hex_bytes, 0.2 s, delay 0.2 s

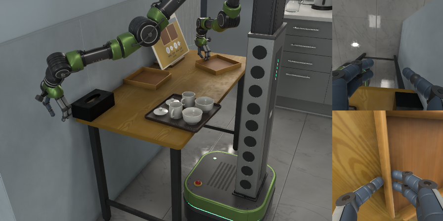R 243 799 2199, 24 91 -33, 54 -41 -74, 13, tips 0 -16 145, 12 15 147, -12 14 147. L -450 654 1184, 4 100 2, -87 2 49, 52, tips 0 36 145, 12 -33 146, -12 -33 146. Base. Camera 826, -1 48 88, 100 3 0

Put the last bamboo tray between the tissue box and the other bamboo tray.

8037F580A800800800FFF8007FE8008007ED80080080C7F9800800800800800800961800800800800800800800800800800800800
